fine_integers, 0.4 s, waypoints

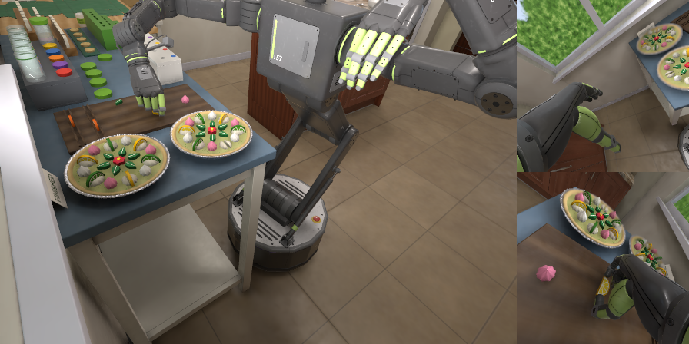R 451 -207 875, 0 0 -100, 25 97 0, 24, tips 17 20 106, 17 73 107, 7 44 68, -10 40 61, -21 39 55. L 297 307 1145, 0 0 -100, -100 0 0, 96, tips 15 12 123, 21 -106 124, 4 -106 125, -13 -107 122, -28 -104 102. Base. Camera 809 503 1339, -57 -47 -68, -69 72 8
45072,-20734,87474,-3887,-31156,16,2362,1695,1986,10636,1653,7306,10728,663,4391,6796,-975,3988,6066,-2120,3917,5466,29701,30696,114547,22210,-22198,-18,9600,1509,1201,12308,2108,-10567,12423,400,-10620,12530,-1252,-10689,12154,-2812,-10437,10222,0,0,0

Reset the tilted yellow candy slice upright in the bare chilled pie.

45072,-20734,89274,-3891,-31157,7,926,1695,2386,10536,1753,6806,10628,663,4391,6496,-980,3999,5922,-2120,4017,5266,29741,30712,114474,22215,-22204,-11,9600,1509,1200,12308,2108,-10564,12424,400,-10618,12530,-1252,-10691,12153,-2812,-10437,10222,-66,-2,0
